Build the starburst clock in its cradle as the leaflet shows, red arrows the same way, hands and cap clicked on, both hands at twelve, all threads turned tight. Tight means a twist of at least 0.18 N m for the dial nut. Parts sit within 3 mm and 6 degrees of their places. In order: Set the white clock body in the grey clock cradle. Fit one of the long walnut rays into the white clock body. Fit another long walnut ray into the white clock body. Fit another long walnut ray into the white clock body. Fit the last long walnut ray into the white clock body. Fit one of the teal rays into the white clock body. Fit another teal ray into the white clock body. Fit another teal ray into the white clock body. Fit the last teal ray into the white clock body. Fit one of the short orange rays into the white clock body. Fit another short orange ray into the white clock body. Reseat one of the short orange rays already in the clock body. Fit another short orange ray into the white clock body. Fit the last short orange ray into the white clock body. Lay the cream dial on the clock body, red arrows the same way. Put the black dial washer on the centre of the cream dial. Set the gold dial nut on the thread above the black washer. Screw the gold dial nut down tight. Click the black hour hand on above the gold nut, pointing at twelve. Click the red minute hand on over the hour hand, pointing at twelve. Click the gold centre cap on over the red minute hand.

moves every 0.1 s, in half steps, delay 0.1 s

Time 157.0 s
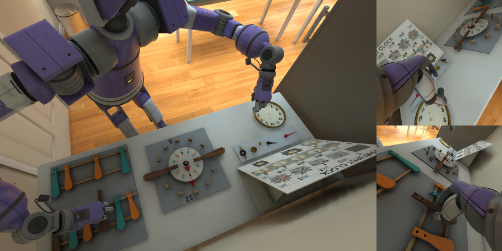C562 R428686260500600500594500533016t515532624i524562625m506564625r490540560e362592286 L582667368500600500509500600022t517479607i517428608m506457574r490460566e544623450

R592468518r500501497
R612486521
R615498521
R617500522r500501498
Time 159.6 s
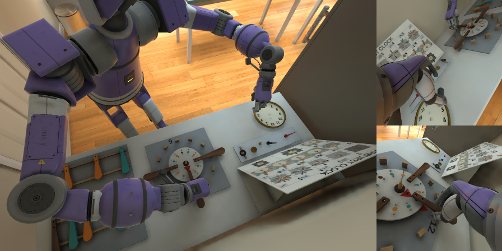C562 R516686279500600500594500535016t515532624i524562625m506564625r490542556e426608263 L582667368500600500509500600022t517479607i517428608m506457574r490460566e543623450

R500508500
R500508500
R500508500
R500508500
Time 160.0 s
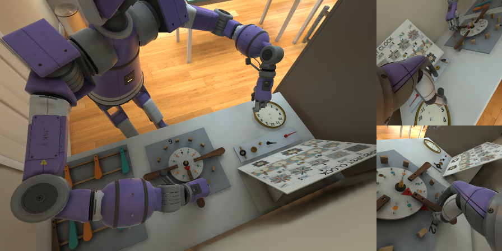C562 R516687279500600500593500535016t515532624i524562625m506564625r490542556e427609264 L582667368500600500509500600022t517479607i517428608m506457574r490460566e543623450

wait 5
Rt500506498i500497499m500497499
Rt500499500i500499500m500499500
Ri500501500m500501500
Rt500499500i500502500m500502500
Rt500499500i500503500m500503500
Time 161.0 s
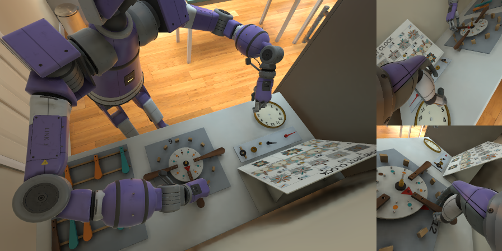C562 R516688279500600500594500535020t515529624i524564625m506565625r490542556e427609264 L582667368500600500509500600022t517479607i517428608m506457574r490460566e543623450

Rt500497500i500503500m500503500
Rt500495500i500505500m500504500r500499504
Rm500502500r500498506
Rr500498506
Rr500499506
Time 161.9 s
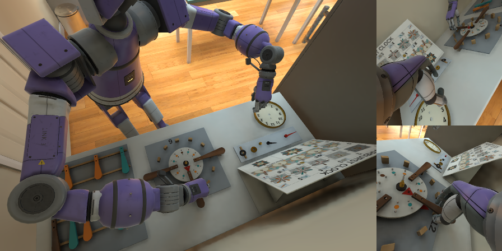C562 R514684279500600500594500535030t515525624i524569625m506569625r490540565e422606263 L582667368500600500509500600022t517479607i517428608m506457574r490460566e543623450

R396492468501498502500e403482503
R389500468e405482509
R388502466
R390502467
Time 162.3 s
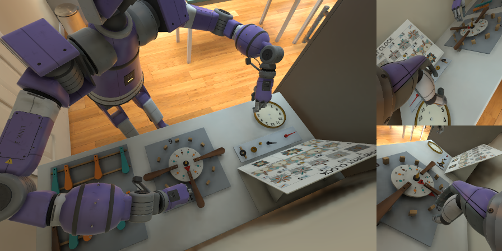C562 R491682272500600500593500536030t515524624i524569625m506569625r490540566e400602265 L582667368500600500509500600022t517479607i517428608m506457574r490460566e543623450

R390500467500498500500
R389502468
R388502466
R388500466
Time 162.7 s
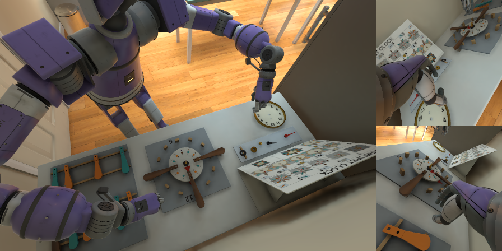C562 R467682264500600500593500537030t515524624i524569625m506569625r490540566e381599272 L582667368500600500509500600022t517479607i517428608m506457574r490460566e543623450

R386502467501498502500
R385502465
R389500465500498500500
R390500467
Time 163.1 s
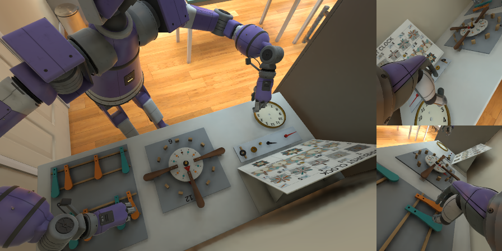C562 R442682256500600500593500537030t515524624i524569625m506569625r490540566e369593280 L582667368500600500509500600022t517479607i517428608m506457574r490460566e543623450

R389502465e467488527
R387502464501498502500e472494524
R388502466
R388502466
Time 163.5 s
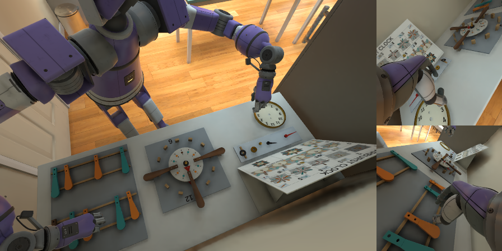C562 R417682248500600500592500538030t515524624i524569625m506569625r490540566e363591285 L582667368500600500509500600022t517479607i517428608m506457574r490460566e543623450

R391504469501498502500
R391500469
R409504472498498501500
R442512482
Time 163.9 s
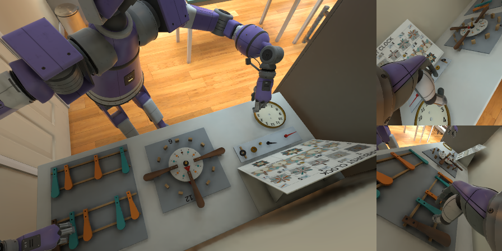C562 R394683241500600501592499539030t515524624i524569625m506569625r490540566e363592285 L582667368500600500509500600022t517479607i517428608m506457574r490460566e543623450

R469514490
R491508496
R497502499
hold
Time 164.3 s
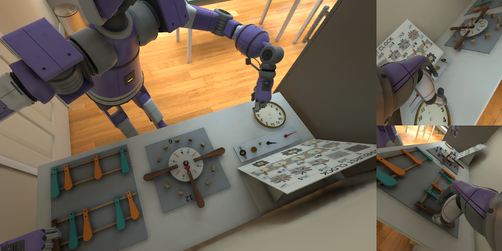C562 R388685239500600500592500540030t515524624i524569625m506569625r490540566e365593284 L582667368500600500509500600022t517479607i517428608m506457574r490460566e543623450

hold
hold
R502518504
R501534506
R500536504
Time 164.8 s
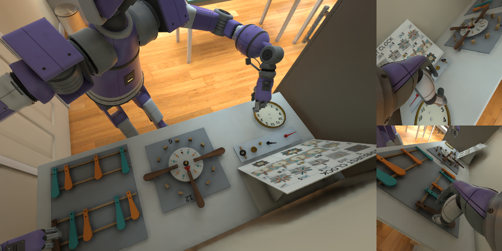C562 R388687240500600500592500540030t515524624i524569625m506569625r490540566e366594282 L582667368500600500509500600022t517479607i517428608m506457574r490460566e543623450

R499528503
R500516500
R500506500
hold
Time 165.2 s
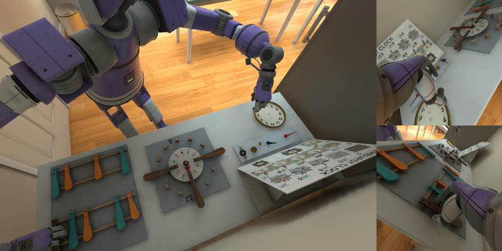C562 R388692240500600500592500539030t515524624i524569625m506569625r490540566e368595280 L582667368500600500509500600022t517479607i517428608m506457574r490460566e543623450

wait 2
Rt500505500i500495500m500495500
hold
Rt500505500i500495500m500495500
Rt500505500i500495500m500495500
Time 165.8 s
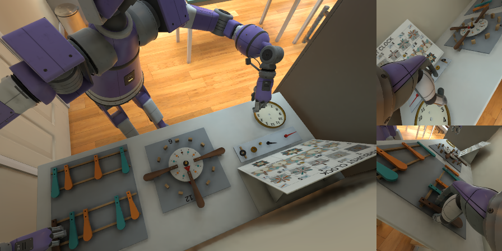C562 R388692240500600500592500540021t515528624i524565625m506565625r490540566e368595280 L582667368500600500509500600022t517479607i517428608m506457574r490460566e543623450

Ri500495500m500495500
Rt500504500i500495500m500495500
Rt500499500i500494500m500500499
Ri500496500
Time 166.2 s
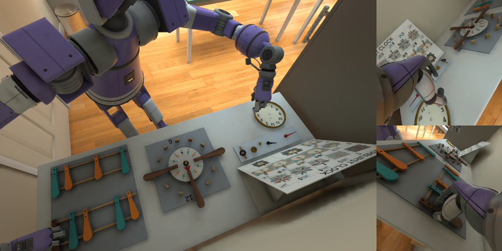C562 R388692240500600500592500540015t515531625i524560626m506561626r490540566e368595281 L582667368500600500509500600022t517479607i517428608m506457574r490460566e543623450

Rt501506498i499498499m500497499
Rt501513497i499498499m500494499r500501498
Rt502516496i499496498m499493498r500500497
Rt501513497i499495498
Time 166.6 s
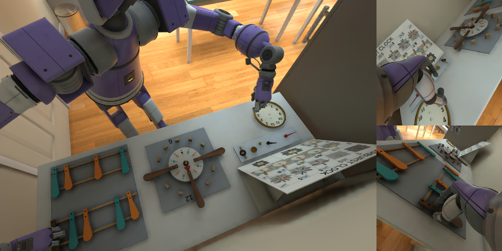C562 R388692240500600500592500540013t515532624i524559626m507561625r490541565e368595281 L582667368500600500509500600022t517479607i517428608m506457574r490460566e543623450

R501486502r500500497
R504464503500498500500r500500497
R523450517502484499500t501512496
R552454540502460499500r500500497
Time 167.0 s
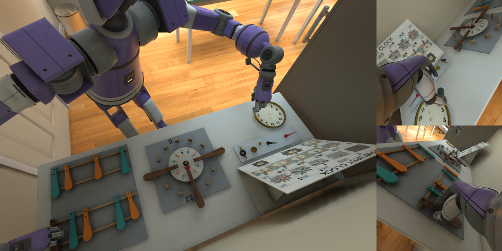C562 R389687241500600500591500542013t515532625i524559625m506560625r490540561e364592284 L582667368500600500509500600022t517479607i517428608m506457574r490460566e543623450

R573468558500442500500
R588484568500430500500
R592496572500428500500r500501498
R592500572502426499500
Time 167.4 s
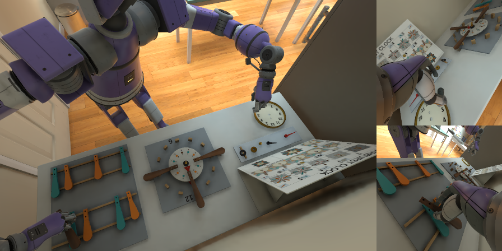C562 R405681254500600500563500577012t515532624i524559625m506560625r490540558e365591284 L582667368500600500509500600022t517479607i517428608m506457574r490460566e543623450

R591500569502428499500
R591500571502428499500t500511497r500501499
R592500572500428500500
R592500572500428500500
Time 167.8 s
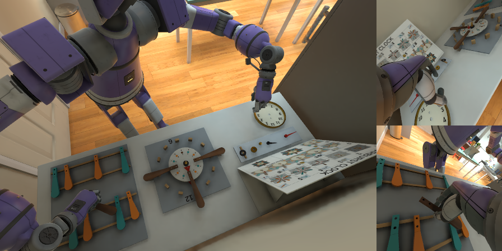C562 R425681270500600500513500599013t515532624i524559625m506560625r490542557e375596275 L582667368500600500509500600022t517479607i517428608m506457574r490460566e543623450

R590500572503428501500e591532450
R589500570503430501500e605528451
R593500570502428499500e622528456
R592500572502428499500
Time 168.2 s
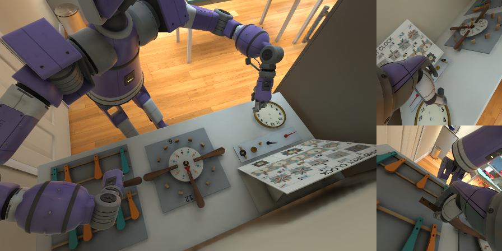C562 R445682286500600500459500591013t515532624i524559625m506560625r490542556e398603265 L582667368500600500509500600022t517479607i517428608m506457574r490460566e543623450

R592498572500428500500
R592500572499428498500
R592500572501428497500e657522512
R591500573502428499500e660516528
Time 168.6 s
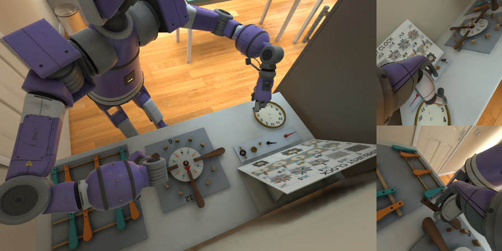C562 R465682302500600500417500556012t514532624i524559625m506560625r490542556e430609264 L582667368500600500509500600022t517479607i517428608m506457574r490460566e543623450

R592500572500426500500e657514548
R592500572500428500500e645512564
R591500573502430499500e639494574
R583500568501432497500m500493497r500501499e624482580
